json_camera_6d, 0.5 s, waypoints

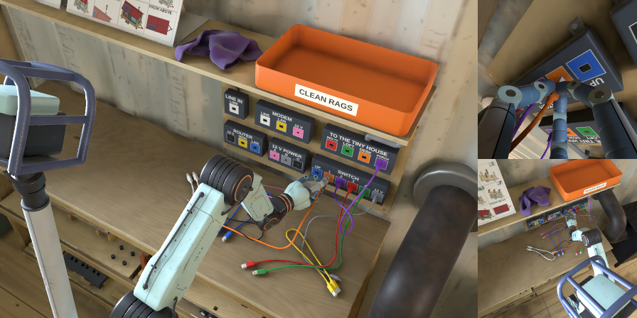R 273 77 1579, 80 -37 47, -16 -89 -43, 5, tips 0 -12 146, 6 3 144, -9 9 146. Base. Camera 1298, 0 -72 -70
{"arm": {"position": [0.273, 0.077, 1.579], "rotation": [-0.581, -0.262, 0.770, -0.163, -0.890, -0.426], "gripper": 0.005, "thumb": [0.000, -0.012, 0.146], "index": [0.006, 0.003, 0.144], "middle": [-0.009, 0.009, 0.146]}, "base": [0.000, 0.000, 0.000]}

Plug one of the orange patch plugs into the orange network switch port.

{"arm": {"position": [0.276, 0.074, 1.581], "rotation": [-0.582, -0.262, 0.770, -0.162, -0.891, -0.425], "gripper": 0.000, "thumb": [0.000, -0.002, 0.141], "index": [0.002, 0.001, 0.142], "middle": [0.001, -0.002, 0.139]}, "base": [0.000, 0.000, 0.000]}
